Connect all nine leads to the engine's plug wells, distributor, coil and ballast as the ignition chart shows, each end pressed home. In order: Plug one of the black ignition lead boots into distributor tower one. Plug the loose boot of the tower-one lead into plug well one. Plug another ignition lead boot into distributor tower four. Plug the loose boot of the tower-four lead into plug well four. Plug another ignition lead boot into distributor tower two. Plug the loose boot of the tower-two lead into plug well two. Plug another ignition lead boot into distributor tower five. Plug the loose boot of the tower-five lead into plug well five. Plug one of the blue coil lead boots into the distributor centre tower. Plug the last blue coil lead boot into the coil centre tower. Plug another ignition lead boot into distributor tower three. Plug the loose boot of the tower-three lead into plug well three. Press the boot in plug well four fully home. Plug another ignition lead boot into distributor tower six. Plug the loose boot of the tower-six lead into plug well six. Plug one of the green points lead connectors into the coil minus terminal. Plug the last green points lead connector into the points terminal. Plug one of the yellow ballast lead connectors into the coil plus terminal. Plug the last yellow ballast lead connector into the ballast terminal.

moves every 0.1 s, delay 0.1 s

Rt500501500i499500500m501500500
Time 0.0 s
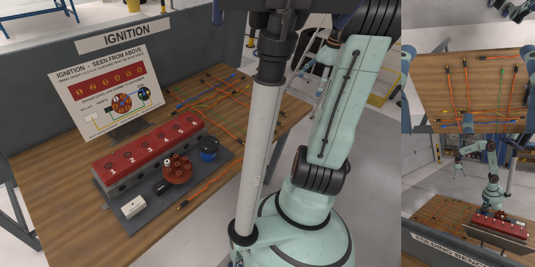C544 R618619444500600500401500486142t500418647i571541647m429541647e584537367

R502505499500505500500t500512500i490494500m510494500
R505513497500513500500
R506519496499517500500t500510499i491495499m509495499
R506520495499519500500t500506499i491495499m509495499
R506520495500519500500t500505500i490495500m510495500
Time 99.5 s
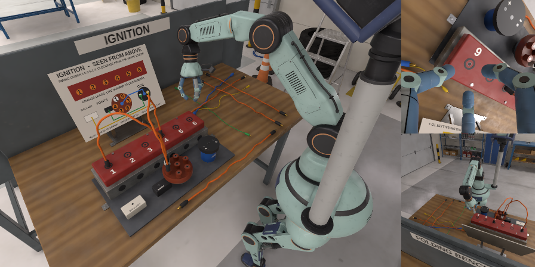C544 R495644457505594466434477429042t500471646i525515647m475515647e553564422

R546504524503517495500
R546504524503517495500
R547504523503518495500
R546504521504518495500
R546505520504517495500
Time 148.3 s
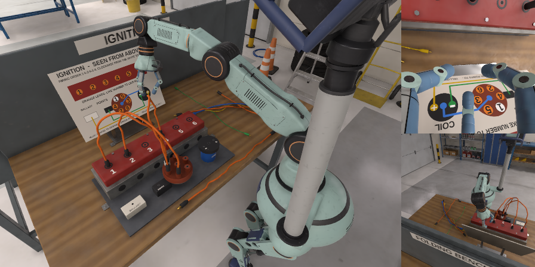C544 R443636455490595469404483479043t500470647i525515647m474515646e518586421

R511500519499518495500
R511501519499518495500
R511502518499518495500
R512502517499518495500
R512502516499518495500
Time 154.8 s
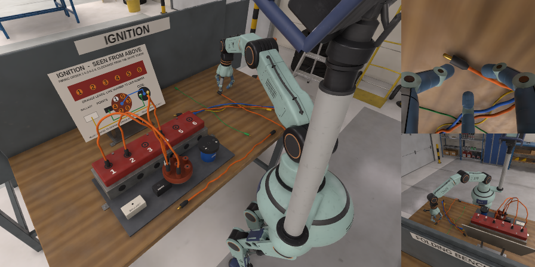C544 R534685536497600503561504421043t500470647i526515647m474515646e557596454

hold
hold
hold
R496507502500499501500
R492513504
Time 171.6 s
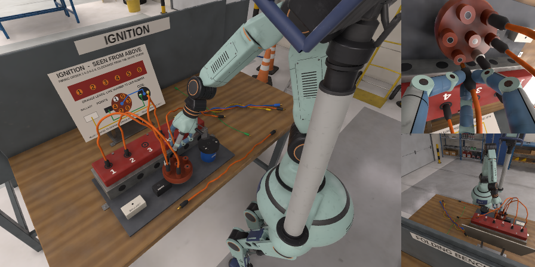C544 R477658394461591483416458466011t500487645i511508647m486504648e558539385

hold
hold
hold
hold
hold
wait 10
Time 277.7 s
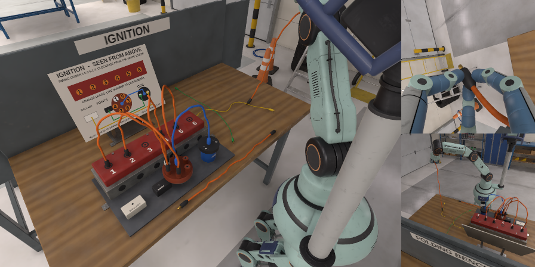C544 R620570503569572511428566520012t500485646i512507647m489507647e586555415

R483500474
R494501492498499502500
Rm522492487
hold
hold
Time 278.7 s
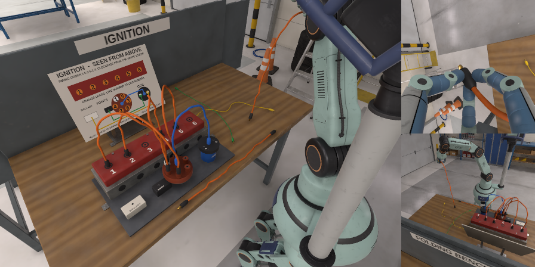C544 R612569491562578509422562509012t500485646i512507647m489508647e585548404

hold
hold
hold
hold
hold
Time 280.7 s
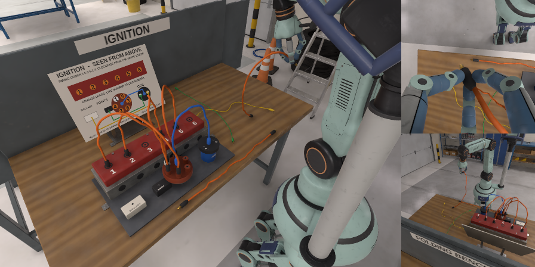C544 R582598440535593489410530469012t500486645i512508647m489508647e588534365

R474534467492496508500
R473535468492496509500
R472534468492496509500
R472532469494497509500
R470533469495498510500
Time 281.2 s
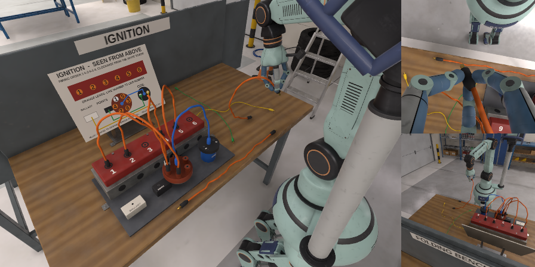C544 R567617422523595477410512458012t500485646i511508646m489508647e589534361

R468532470495498510500i476491485m523492486
R466531471496498510500
R464529473498499511500
R462527473499500512500
R460526474500500513500t500513493i481488488m520487487
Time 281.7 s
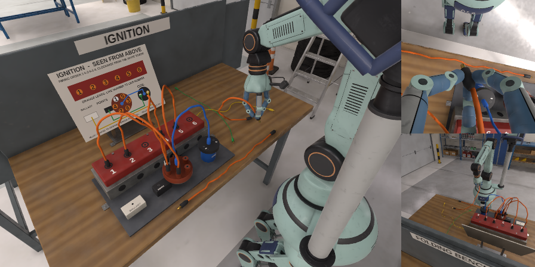C544 R550632407509596472411495455012t500485646i511508646m489508647e590534361

R458525475501501513500
R457522476501503514500
R456519477502504514500
R454517478504504514500
R453516480504505514500
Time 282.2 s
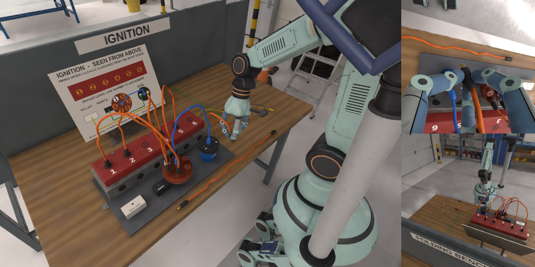C544 R527645393486596474413476457011t500485646i512507646m488507647e588534363

R450515484504507514500
R449514488505508514500
R450514496504506511500
R452514506503504507500
R458513512502503504500
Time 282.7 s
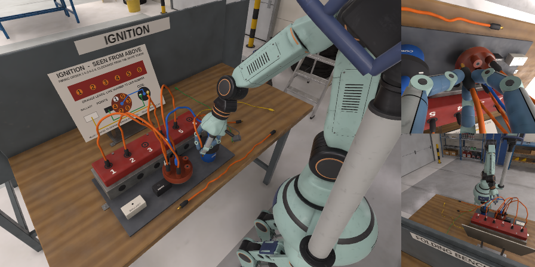C544 R500654385464592484416460464012t500485646i512507646m488507647e579536368

R468510513
R482506509
R494502504
hold
hold
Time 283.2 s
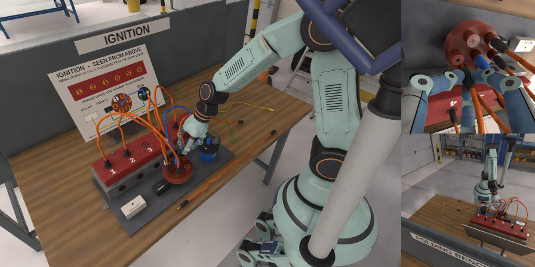C544 R486658390460591486416458466012t500485646i512507646m488507647e567540373

hold
R499500500
hold
R500504499504500501500
R501508499508500501500
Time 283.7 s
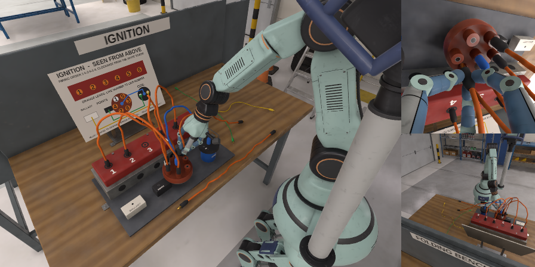C544 R486658390460591486416458466012t500485646i512507646m488507647e567540373

R501508499507499501500
R500506499
R500505500
R500505500
R500504500
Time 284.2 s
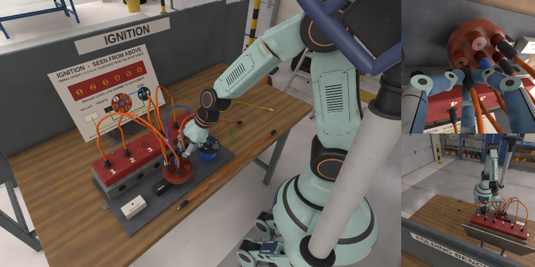C544 R486662390458591494417459462012t500485646i511507646m488507647e566541373

R500503500
R500502500
hold
hold
R500504500
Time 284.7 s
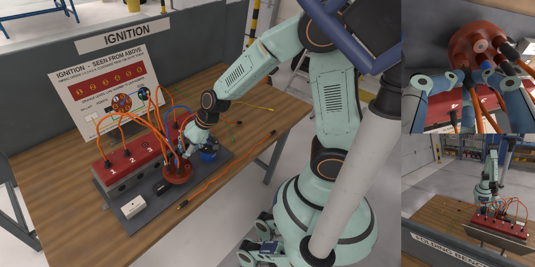C544 R486663390459591494417459462012t500486646i511507646m488507647e565541373

R500507500
R500508500
R499508500
R500509500500500499500
R500510500
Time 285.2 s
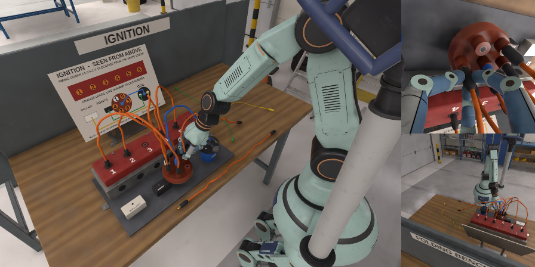C544 R486665390458591494417459462011t500487645i511508646m488507647e563542374

R499511499
R499511500
hold
hold
hold
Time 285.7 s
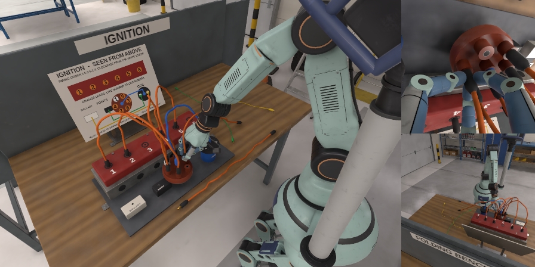C544 R487667390458591494417459462011t500489643i510511646m488508647e562543375

hold
hold
R498505499
R498502499
R498499499
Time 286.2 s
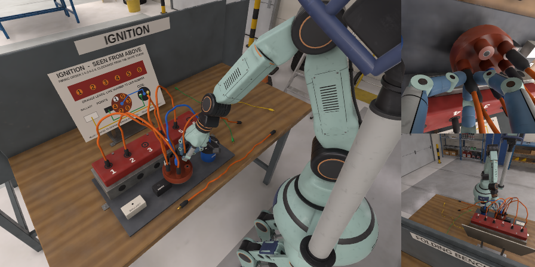C544 R487667390459591494417459462011t500488643i510510646m488508647e562542374

R499498499
R499498500
hold
hold
hold
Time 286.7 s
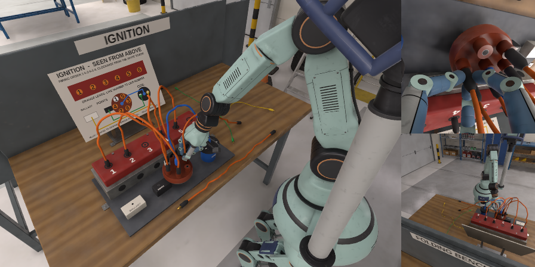C544 R487667390459591494417460462011t500487645i511509647m488506647e563542374

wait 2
Rt500510496i483488489m519490488
Rt500503498i493493494m509496493
Rt500494501i504500499m498502498
Rt500492502i508502500m494505499
Rt500492502i508503500m493505500
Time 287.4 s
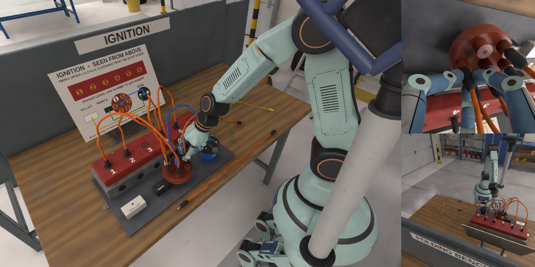C544 R486667390459591494417460462016t500483645i514509646m486507646e563542374

Rm493505500
Rt500499500i502501500m495503500
hold
R502498500m499501501
R505494501i499500500
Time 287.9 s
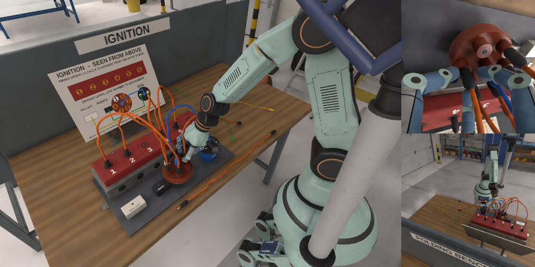C544 R486666390459591494417460462030t500478647i520511646m479512646e563542374

R509488502
R514483504m501500500
R516479505m502500500
R517479504500500500500m502499500
R513484503m502499500
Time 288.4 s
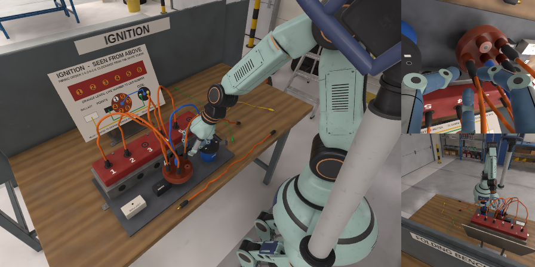C544 R493658392459591494417460462029t500478646i519511646m480512647e572539371

R506492502
hold
R499500500
hold
hold
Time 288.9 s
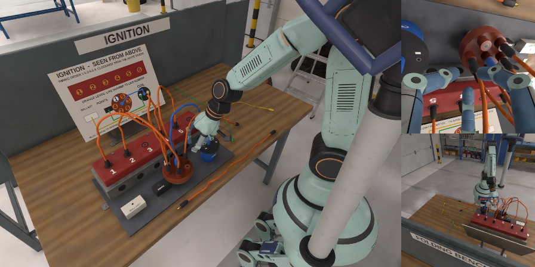C544 R495655392459591494417460462027t500478646i519511646m481511647e577537369

hold
hold
hold
R512492494
R526486490501499499500
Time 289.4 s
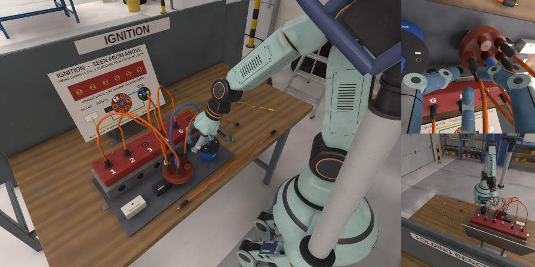C544 R496655392459591494417460462027t500478646i519511646m481511647e576537369

R537486495503497496500
R543491504504495492500
R541498518506493488500
R537503529508492485500
R533506536508493484500
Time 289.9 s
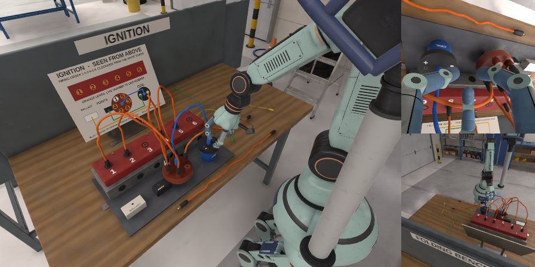C544 R517650395471596498416474452027t500478646i519511646m481511647e591534362

R531507540509494485500
R528507543509495486500
R526508545510496486500
R522509547510496487500
R519509548509496488500
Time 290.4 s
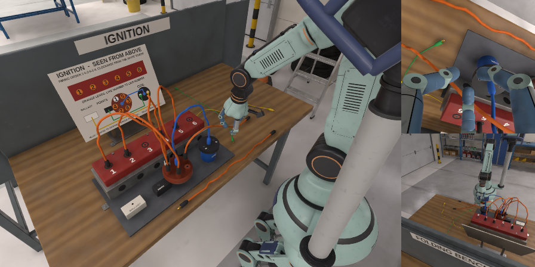C544 R533654418496599512419504442027t500478646i519511646m481511647e586535366

R519510550509497488500
R518511550509497487500
R517513548508496486500
R516516547508495485500
R515522546507494485500
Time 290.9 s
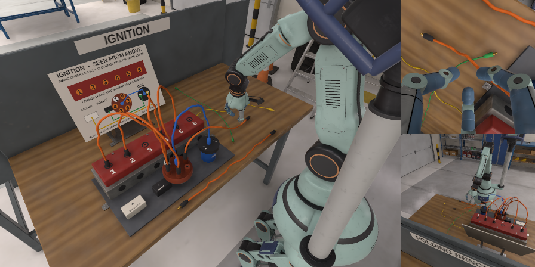C544 R544660444517595526427530438027t500478646i519511646m481511647e574539378

R513529542506494486500
R508536533505495489500
R503541523504495492500
R500538511
R498530503
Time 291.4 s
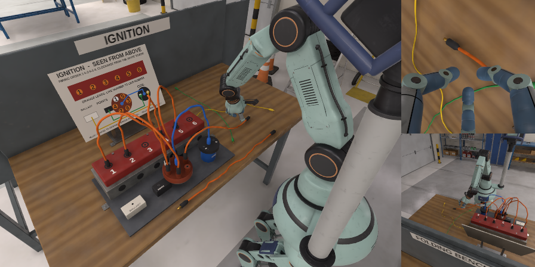C544 R549677462533587536442549435027t500478646i519511646m481511647e561552397

R498517500
hold
hold
hold
R508501506495498504500t500493500i507504500m493504500
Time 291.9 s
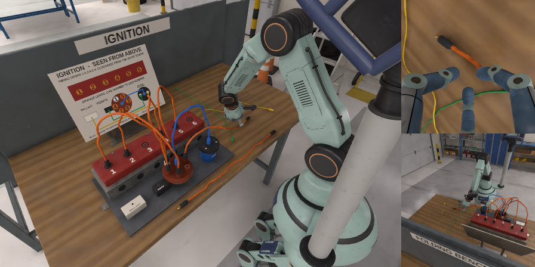C544 R548683463533587537442549435027t500478646i519511646m481511647e557556401

R515502512490497508500
R518502516488497509500t500494500
R517502516488497510500
R516502516489497510500
R517502515489497509500
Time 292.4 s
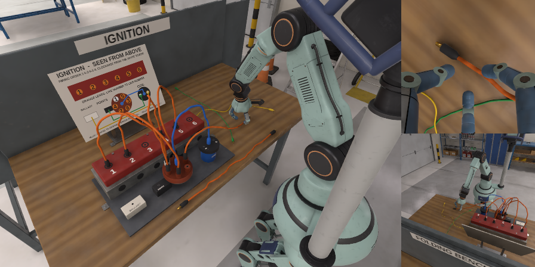C544 R555684469518596520439527425043t500470647i526515646m475515647e565556407

R518503515488497509500
R516503514489497509500
R509502509493498507500
hold
hold
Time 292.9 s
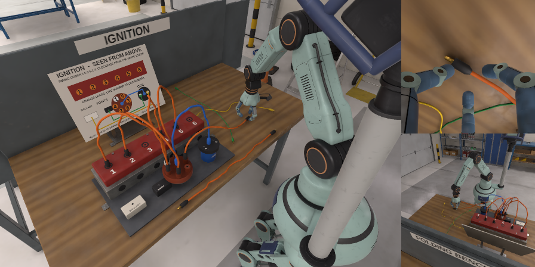C544 R562686475502600504440504420043t500470647i526515646m475515647e573559415

hold
R503507503500499499500
R505514506
R504514505
R503511503
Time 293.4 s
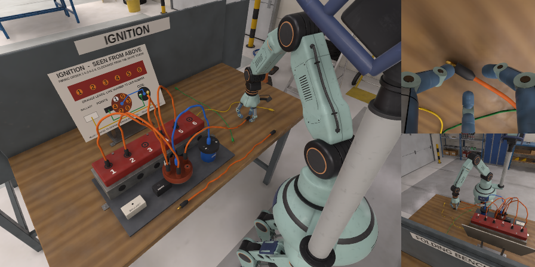C544 R563689476503600504441505419043t500470647i526515646m475515647e573561418

R502508502
R502506502
R501503502
hold
hold
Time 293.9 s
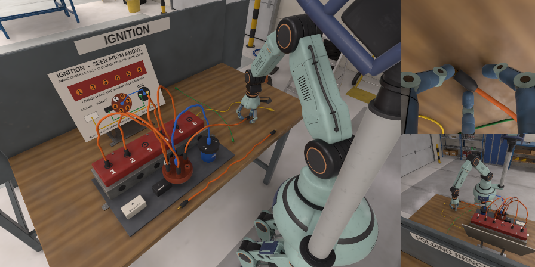C544 R564692477503600504441505419043t500470646i526515646m475515647e573564420

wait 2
Ri497498501m503498501
hold
Ri497498501m503498501
Ri497498501m504498501
Ri497498501m505497500
Ri496497500m505497499
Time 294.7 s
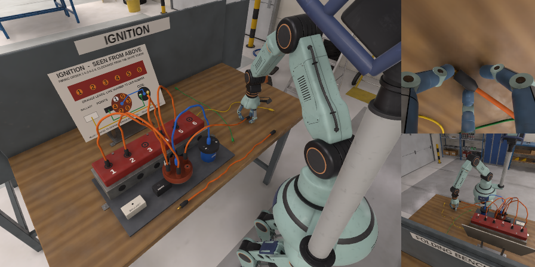C544 R564692477503600504441505419038t500470646i522513648m478513648e573564420

Ri495497499m506496498
Ri494497499m506497499
Ri494497499
Rm503498499
Rm504498499
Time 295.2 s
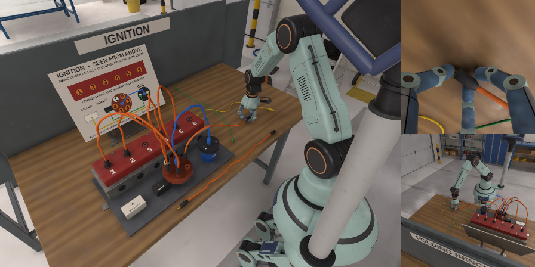C544 R564692477503600504441505419027t500470646i515509647m485509647e573564420

R500501500i497498499m505497498
R500501500501500499500i496497498
R500501499506500495500i494497497
R499500498511500492500
R497499497514500490500i494499498
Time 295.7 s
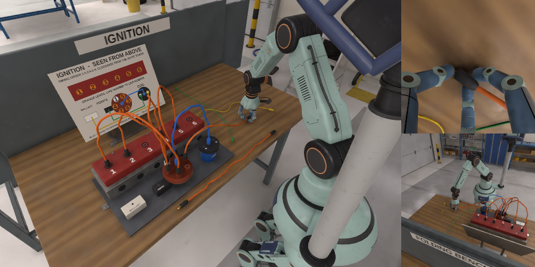C544 R564693477508599510442513420024t500470647i514507646m486507647e571562418

R497499496514500490500m503500498
R497500496514500490500i495501499m503502499
R497500497515500489500
R497500497515500489500
R498500498515500489500
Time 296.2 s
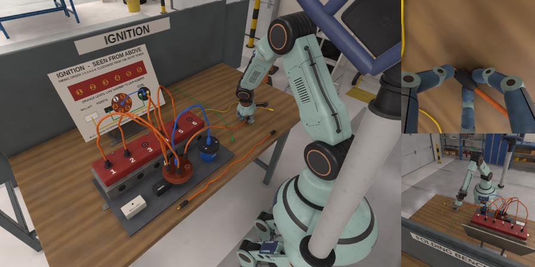C544 R564692476525591533447542427025t500470646i513508647m485508647e564561413

R499501498515500489500
R499501498515500489500
R498500498515500489500i504499501m500498500
R498500499515500490500
R499501499515500489500i503500501m499499500
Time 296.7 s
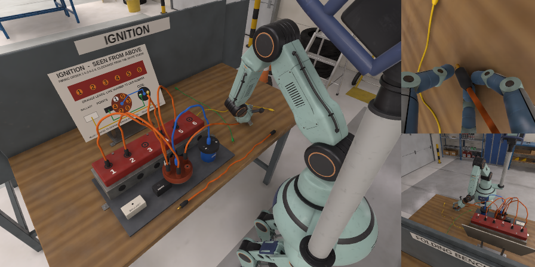C544 R563692476543569558460573444023t500470646i512507646m487508647e551569413

R499501498514500490500
R499501499509500494500
R500500499
hold
hold
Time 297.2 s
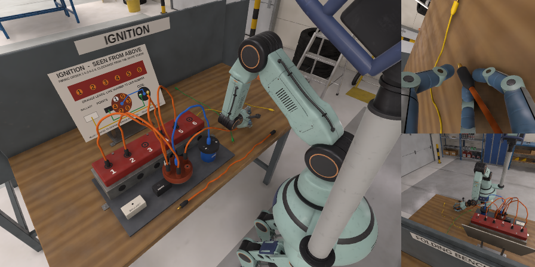C544 R563691476550553568469585457024t500470646i514508647m487507647e545575413

hold
Rt500503501i498499499m502499500
hold
Rt500503501i498499500
Rt500504501i498499500
Rt500505500i497498500m503499499
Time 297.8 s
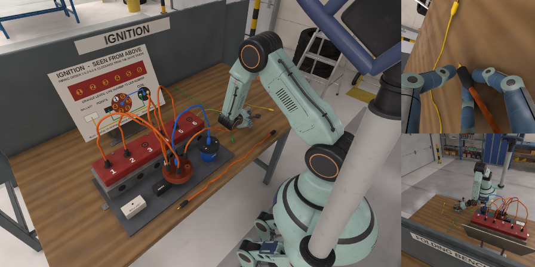C544 R563691476550553568469585457021t500473647i513507647m487507647e545575413

Rt500506499i496498499
Rt500507499m504499499
Rt500506499i497499498
Rt500507498i498500498m504500498
hold
